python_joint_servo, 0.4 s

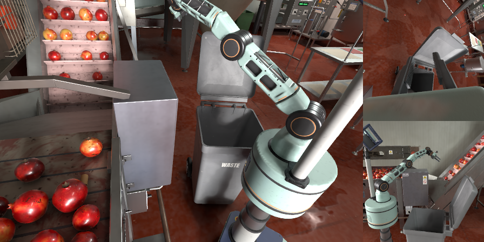R joints 6 55 -3 18 -47 83 10, 775 -264 1487, 21 -79 -57, -46 -59 66, 37. Torso joints 307. Camera 173 806 1710, 36 -70 -61, -86 -51 8
arm.servo_j([0.105, 0.958, -0.059, 0.322, -0.827, 1.444, 0.180])
arm.gripper.move(0.037)
torso.move(0.307)

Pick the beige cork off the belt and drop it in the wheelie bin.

arm.servo_j([-0.078, 0.956, -0.006, 0.240, -0.836, 1.605, -0.130])
